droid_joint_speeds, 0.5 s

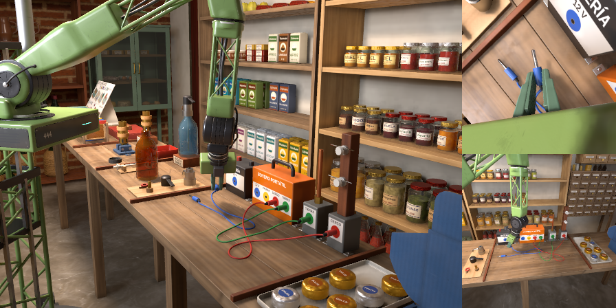R joints -7 58 128 -93 -24 -12, 631 173 45, -15 39 -91, 94 35 0, 13. Torso joints 816. Base. Camera 1016 -1151 501, -24 94 -24, 97 25 0

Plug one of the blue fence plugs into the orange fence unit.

[0.07, -0.01, 0.04, 0.65, -0.07, -0.03, 1.00, 0.000, 0.000, 0.000, 0.000]
